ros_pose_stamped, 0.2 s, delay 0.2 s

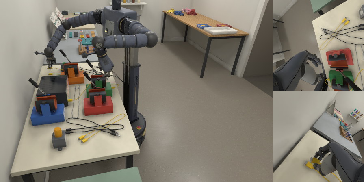R 506 -444 872, 10 -5 -99, -45 -89 0, 12, tips 14 29 124, 25 55 125, 4 56 124, -10 43 56, -22 42 51. L 426 388 1132, -21 -64 -74, 17 -77 62, 27, tips 15 -26 124, 24 -68 126, 6 -68 125, -10 -40 66, -22 -39 60. Base. Camera 1018 1412 1711, -56 -65 -52, -77 63 4
right_pose: {position: {x: 0.5065, y: -0.4437, z: 0.8723}, orientation: {x: 0.972, y: -0.231, z: 0.052, w: 0.012}}
right_gripper: {position: 0.0120}
right_thumb: {thumb_x: 0.0141, thumb_y: 0.0285, thumb_z: 0.1240}
right_index: {index_x: 0.0249, index_y: 0.0548, index_z: 0.1250}
right_middle: {middle_x: 0.0043, middle_y: 0.0562, middle_z: 0.1239}
right_ring: {ring_x: -0.0104, ring_y: 0.0428, ring_z: 0.0560}
right_little: {little_x: -0.0220, little_y: 0.0416, little_z: 0.0510}
left_pose: {position: {x: 0.4264, y: 0.3881, z: 1.1323}, orientation: {x: 0.932, y: 0.043, z: -0.128, w: 0.336}}
left_gripper: {position: 0.0272}
left_thumb: {thumb_x: 0.0148, thumb_y: -0.0257, thumb_z: 0.1244}
left_index: {index_x: 0.0236, index_y: -0.0677, index_z: 0.1256}
left_middle: {middle_x: 0.0061, middle_y: -0.0681, middle_z: 0.1251}
left_ring: {ring_x: -0.0098, ring_y: -0.0404, ring_z: 0.0658}
left_little: {little_x: -0.0216, little_y: -0.0394, little_z: 0.0598}
base: {forward: 0.0000, left: 0.0000, turn_left: 0.000}

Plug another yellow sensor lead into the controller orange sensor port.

right_pose: {position: {x: 0.4724, y: -0.4803, z: 0.8731}, orientation: {x: 0.962, y: -0.269, z: 0.049, w: 0.017}}
right_gripper: {position: 0.0000}
right_thumb: {thumb_x: 0.0183, thumb_y: 0.0578, thumb_z: 0.1127}
right_index: {index_x: 0.0200, index_y: 0.0379, index_z: 0.1170}
right_middle: {middle_x: 0.0048, middle_y: 0.0439, middle_z: 0.1176}
right_ring: {ring_x: -0.0107, ring_y: 0.0425, ring_z: 0.0558}
right_little: {little_x: -0.0213, little_y: 0.0408, little_z: 0.0518}
left_pose: {position: {x: 0.4250, y: 0.3898, z: 1.1330}, orientation: {x: 0.932, y: 0.043, z: -0.128, w: 0.336}}
left_gripper: {position: 0.0275}
left_thumb: {thumb_x: 0.0148, thumb_y: -0.0255, thumb_z: 0.1245}
left_index: {index_x: 0.0234, index_y: -0.0685, index_z: 0.1259}
left_middle: {middle_x: 0.0060, middle_y: -0.0687, middle_z: 0.1257}
left_ring: {ring_x: -0.0097, ring_y: -0.0405, ring_z: 0.0657}
left_little: {little_x: -0.0214, little_y: -0.0394, little_z: 0.0602}
base: {forward: 0.0001, left: 0.0000, turn_left: 0.072}
